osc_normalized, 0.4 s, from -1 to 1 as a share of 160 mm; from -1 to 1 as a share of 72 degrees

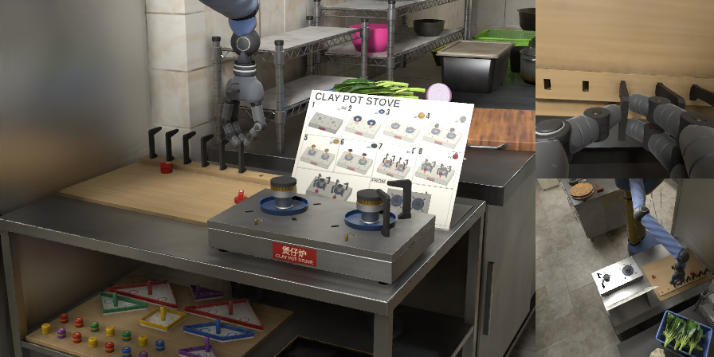R 839 -756 898, 2 5 -100, 49 87 5, 3, tips 0 -14 176, 15 12 178, -15 11 178. Base. Camera -1323 -909 1450, 96 4 -29, 4 -100 -2

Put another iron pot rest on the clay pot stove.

[-0.206, -0.117, 0.199, 0.001, 0.008, -0.079, 1.00, 0.000, 0.000, 0.000, 0.000, -0.009, -0.003, 0.000, 0.000, 0.000, 0.000, 0.000, -0.001]
